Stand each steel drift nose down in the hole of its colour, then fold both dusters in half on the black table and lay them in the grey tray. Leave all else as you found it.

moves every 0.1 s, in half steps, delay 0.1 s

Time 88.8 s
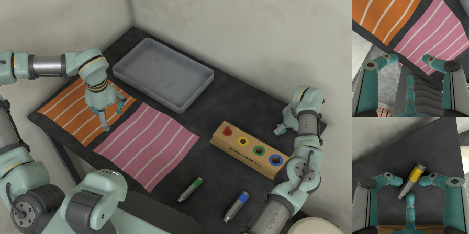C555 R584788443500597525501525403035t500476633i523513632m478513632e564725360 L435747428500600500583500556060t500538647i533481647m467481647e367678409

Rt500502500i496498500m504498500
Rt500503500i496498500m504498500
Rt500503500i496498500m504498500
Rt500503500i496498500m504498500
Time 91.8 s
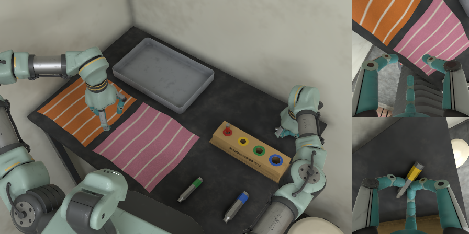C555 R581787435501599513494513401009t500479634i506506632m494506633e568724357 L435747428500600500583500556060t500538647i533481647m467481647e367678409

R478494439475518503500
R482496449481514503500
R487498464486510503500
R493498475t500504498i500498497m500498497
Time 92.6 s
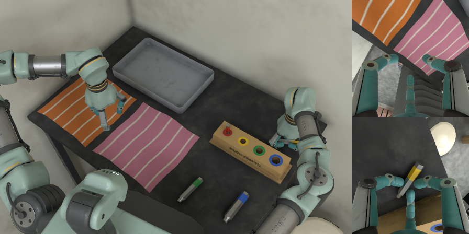C555 R578787425500600500484500401034t500473633i521512632m480512632e571722355 L435747428500600500583500556060t500538647i533481647m467481647e367678409

Rt500498500i505503501m495503500
R502494496
R508488497t500501499
R518480494
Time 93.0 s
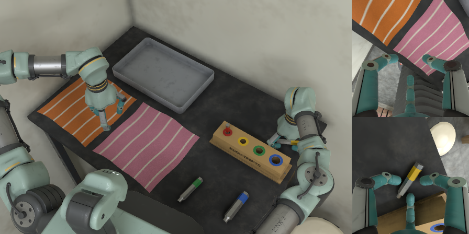C555 R578787425500600500485500401043t500471633i526515633m475515632e571722355 L435747428500600500583500556060t500538647i533481647m467481647e367678409

R529476493i499499500
R537476489
R540478488
R535482489
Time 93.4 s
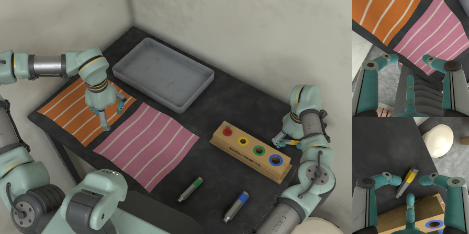C555 R583784424500600500485500401042t500471632i525514633m475515632e572720354 L435747428500600500583500556060t500538647i533481647m467481647e367678409

R527486492
R516492494
hold
hold
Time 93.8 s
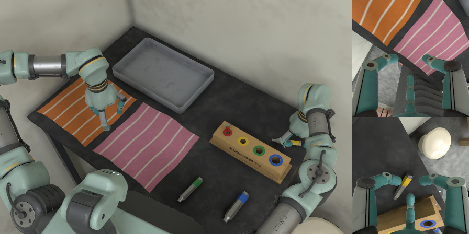C555 R587782424500600500484500401042t500471632i525514633m475515632e572719355 L435747428500600500583500556060t500538647i533481647m467481647e367678409

hold
R498502495
R498508495
R499518493
R499524493
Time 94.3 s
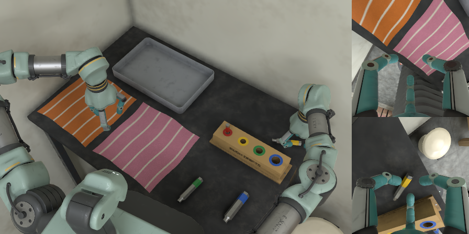C555 R587784424500600500484500401042t500471632i525514633m475515632e572720354 L435747428500600500583500556060t500538647i533481647m467481647e367678409

R500526496501498498500
R500526496
R500520496
R498516495500500500500
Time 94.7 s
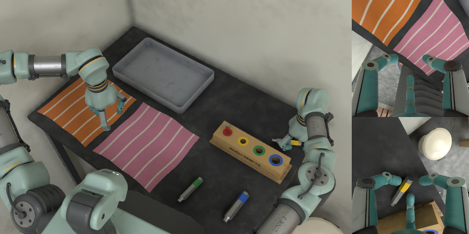C555 R587788423500600500485500401042t500471632i525514633m475515632e572722354 L435747428500600500583500556060t500538647i533481647m467481647e367678409

hold
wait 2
Ri500501500
Rt500504500i497498500m503498500
Rt500505500i496498500
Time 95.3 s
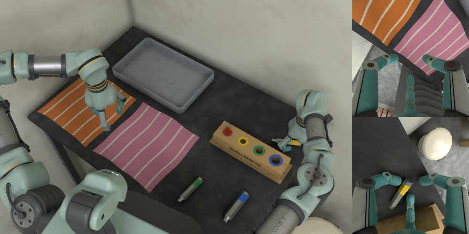C555 R587789423500600500485500401042t500471632i525514632m475515632e571723354 L435747428500600500583500556060t500538647i533481647m467481647e367678409

Rm504498500
Rt500503501i496498501m504498501
Rt500498501i496498501m503498501
Rt500498500i496498500m504498500
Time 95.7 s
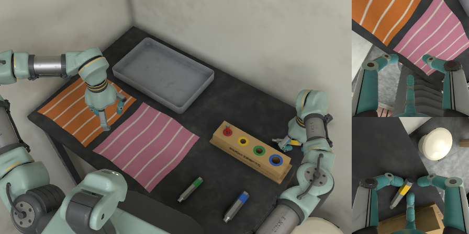C555 R587789424500600500485500401032t500476633i521512632m479513632e571723354 L435747428500600500583500556060t500538647i533481647m467481647e367678409

Ri496497500m504497500
Ri496498500m504497500
Ri496498500m504498500
Ri496498500m504498500
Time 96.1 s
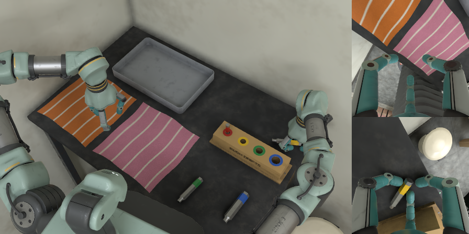C555 R587789423500600500485500401027t500474632i517509632m483510632e571723354 L435747427500600500583500556060t500538647i533481647m467481647e367678409

Ri496498500m504498500
Ri496498500m504498500
Ri496498500m504498500
Ri496498500m504498500
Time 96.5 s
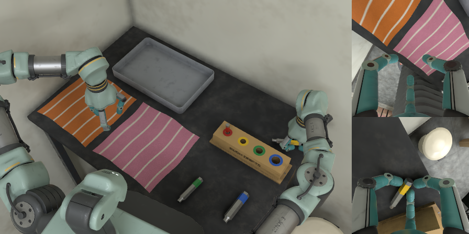C555 R587789423500600500485500401021t500474632i513507632m487508632e571723354 L435747428500600500583500556060t500538647i533481647m467481647e367678409

Ri496498500m504498500
Ri496498500m504498500
Ri496497500m504497500
Ri501500500m504497500
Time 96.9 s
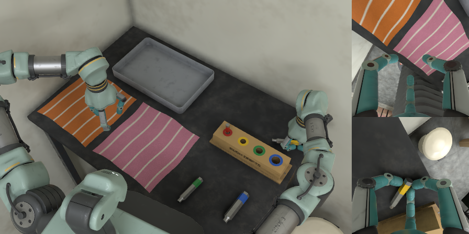C555 R587789423500600500485500401016t500474632i509506632m491506632e571723354 L435747427500600500583500556060t500538647i533481647m467481647e367678409

Rm504497500
Rt500493502m504497500
Rt500496501i496497498m503498497
Rt500503498i488493492m509494491
Rt500511495i482490485m514491485
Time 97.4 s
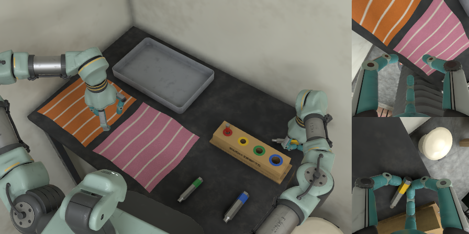C555 R587789423500600500485500401012t500472632i508504631m495503631e571723354 L435747428500600500583500556060t500538647i533481647m467481647e367678409

Rt500512495i483491485m516491485
hold
R500494494t500510495i484493487
R500488494
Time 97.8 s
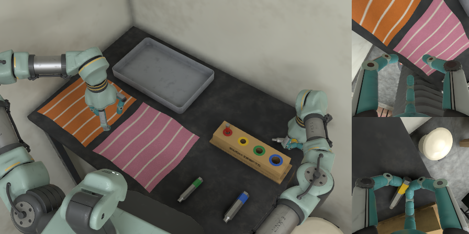C555 R587789424500600500485500401009t500473632i506501630m495501630e571723354 L435747428500600500583500556060t500538647i533481647m467481647e367678409

R500480494m516494487
R500468496e496492505
R499460497
R499456497m516493487
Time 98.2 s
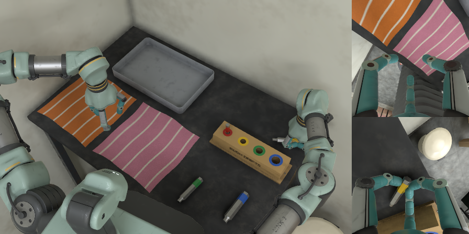C555 R587786423500600500485500401009t500473632i506501630m495500630e572721354 L435747428500600500583500556060t500538647i533481647m467481647e367678409

R499466497t500510494
Rm516493486
hold
R498494495
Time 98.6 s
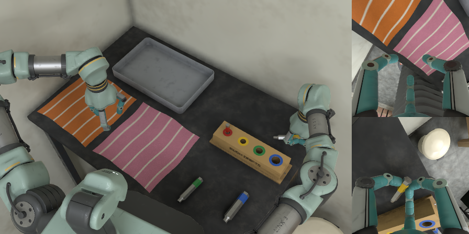C555 R587782424500600500485500401009t500474632i506501630m495500630e572719354 L435747428500600500583500556060t500538647i533481647m467481647e367678409

hold
hold
hold
hold
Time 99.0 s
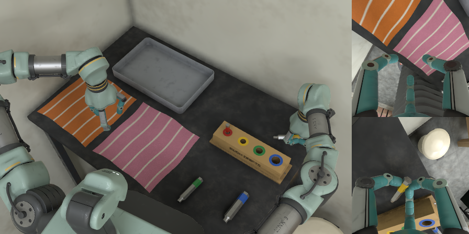C555 R587782423500600500485500401009t500474632i506501630m495500630e572719354 L435747428500600500583500556060t500538647i533481647m467481647e367678409

hold
R495484496500492500500
R491470496500482500500
R480446496500466500500
R469424496502450501500
R460404496502434501500
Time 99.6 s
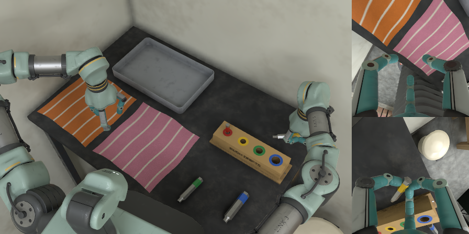C555 R585778423500600500495500400009t500474632i506501630m495500630e574716353 L435747428500600500583500556060t500538647i533481647m467481647e367678409

R452392495503420499500
R448392495505414498500
R448400495512414496500
R453412493524420499500
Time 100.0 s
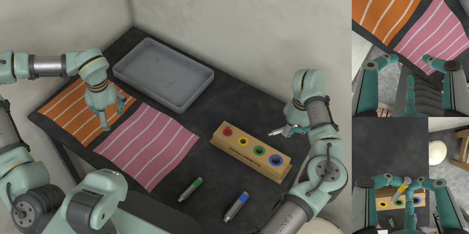C555 R577760423501600503541502409009t500474632i506501630m495500630e576705351 L435747428500600500583500556060t500538647i533481647m467481647e367678409

R457426493537426500500
R463440491550436504500
R464450492560442508500e565548412
R467458491564450514500
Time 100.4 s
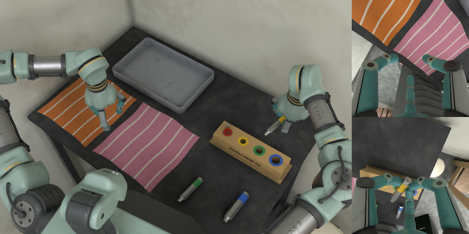C555 R571751424497598521569517430009t500474632i506501630m495500630e585705340 L435747428500600500583500556060t500538647i533481647m467481647e367678409

R469464491565454516500
R469468491563456520500
R468474493561458521500
R466480494557458519500
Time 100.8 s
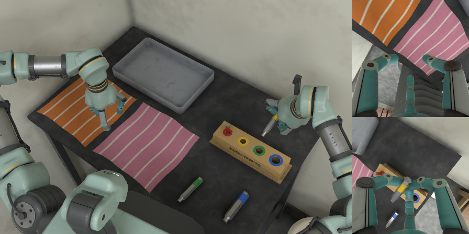C555 R566746423480585550581543459009t500474632i506501630m495500630e592717326 L435747427500600500583500556060t500538647i533481647m467481647e367679409

R466486494552460515500
R463492495549460512500
R462496497547460507500
R462502497546460498500
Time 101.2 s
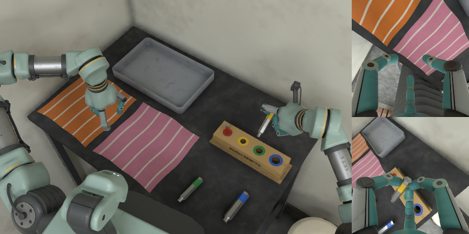C555 R559743423459564565582557495009t500474631i506501630m495500630e594728319 L435746427500600500583500556060t500538647i533481647m467481647e367679409

R462508497547460491500
R460514496552462485500
R460518498556466480500
R458524497561474473500
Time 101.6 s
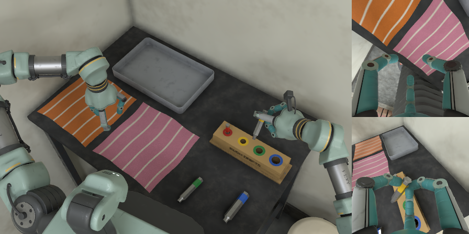C555 R553745424449549571583549527009t500474631i506501630m495500630e593737315 L435747428500600500583500556060t500538647i533481647m467481647e367679409

R458528497567482469500
R458532496570492468500
R461534495570498468500
R467532495559502473500
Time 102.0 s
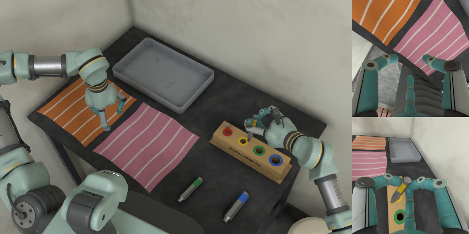C555 R547749424450530581586521546009t500474631i506501630m495500630e590749309 L435747427500600500583500556060t500538647i533481647m467481647e367679409

R474526495548502479500
R484520498532502485500
R490514498
hold
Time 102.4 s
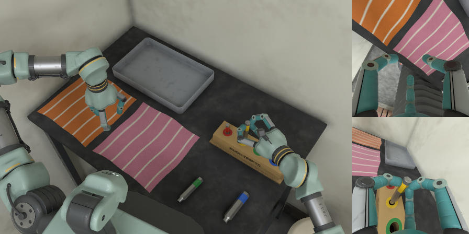C555 R544753424453517586588503548009t500474631i506501630m495500630e587757305 L435746427500600500583500556060t500538647i533481647m467481647e368679409

hold
hold
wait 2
R498502499
R497506503
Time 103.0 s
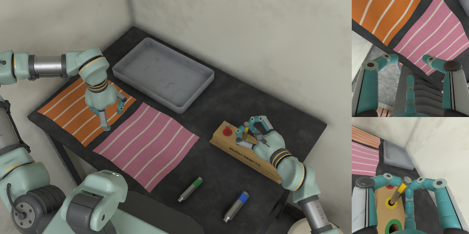C555 R544754424453516587588501547009t500474631i506501630m495500630e587758305 L435747428500600500583500556060t500538647i533481647m467481647e368679409

R496510505
R497510503
R497510501
R498510499
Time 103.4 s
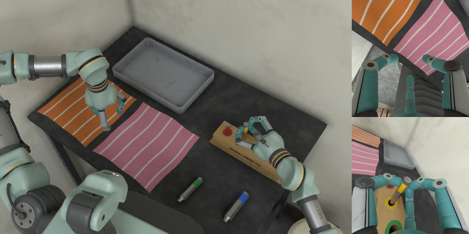C555 R543756425453516587588501547009t500474631i506501630m495500630e586759306 L435747428500600500583500556060t500538647i533481647m467481647e368679409

R499512497
R499512497
R499514497
R499512497
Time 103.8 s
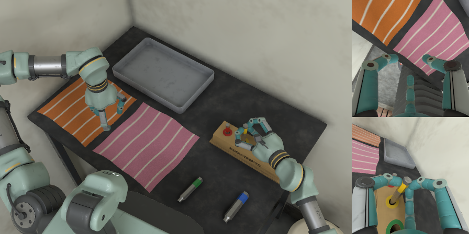C555 R543758425453516587588501548009t500474631i506501630m495500630e585760305 L435747428500600500583500556060t500538647i533481647m467481647e368679409

R499510497
R499506497
R498504499
R498506499
